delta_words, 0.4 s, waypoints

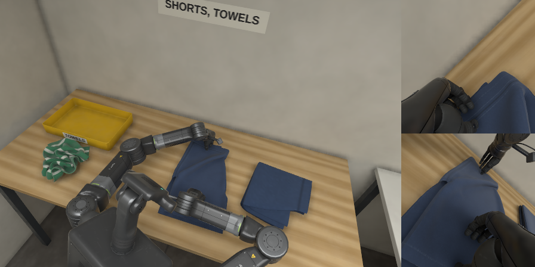R 29 990 582, 0 100 0, 33 0 94, 50, tips 15 14 124, 21 79 125, 4 80 125, -13 80 121, -28 81 109. L 116 988 942, 2 100 4, -47 4 -88, 18, tips 15 -30 125, 21 -63 126, 4 -64 125, -13 -64 122, -28 -66 109. Base. Camera 1010, 5 69 72, 100 -8 0

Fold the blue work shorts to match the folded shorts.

R left 1 down 1 open 1t500500500i500500500m500500500r500500500l500500500 L left 1 away 1 open 1i500499499m500500500r500500500l500500500 B500500500
